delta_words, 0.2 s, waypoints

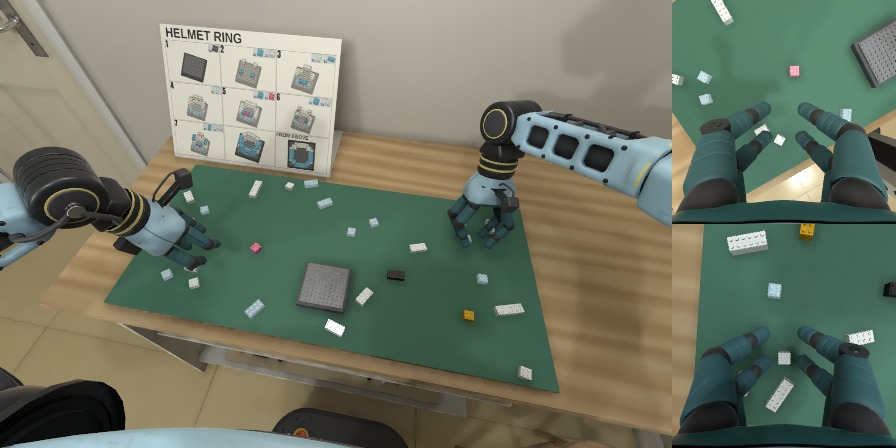R 275 503 341, -2 93 -37, -100 -1 5, 28, tips 19 -22 131, 19 22 131, -19 22 131, -19 -22 131. L -236 445 286, 25 93 28, 74 0 -67, 27, tips 19 22 131, 19 -21 131, -19 -21 131, -19 21 131. Base. Head 10 53. Camera 1353, 0 80 59, 100 0 0

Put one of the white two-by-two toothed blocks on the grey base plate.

R down 6 away 1 tipaway 0 open 1t500500500i500500500m500500500r500500500 L right 0 open 1t500500500i500500500m500500500r500500500 B500500500 E501500
